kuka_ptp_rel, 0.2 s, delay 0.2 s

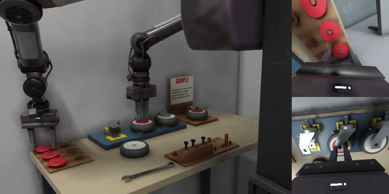R joints 84 -10 -116 60 -65 7 -27, 487 79 918, 0 0 -100, 17 -99 0, 18. L joints 73 60 -107 71 -53 2 82, 492 446 867, 7 -3 -100, 35 94 0, 55. Torso joints 858. Base. Camera -447 506 1202, 88 -42 -20, -44 -90 -3

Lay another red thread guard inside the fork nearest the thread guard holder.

R: PTP_REL {A1 1.12, A2 6.59, A3 1.16, A4 13.90, A5 -0.24, A6 -4.86, A7 6.01}
R: GRIP(32.4)
L: GRIP(50.3)
